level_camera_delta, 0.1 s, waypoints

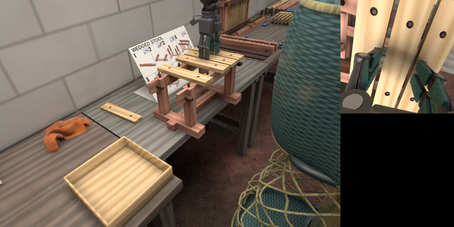R 135 383 969, 0 100 0, 67 0 74, 66. Base. Camera 1438, -6 59 81, 100 10 0

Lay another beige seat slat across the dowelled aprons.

R500480520500500500500 B500500500
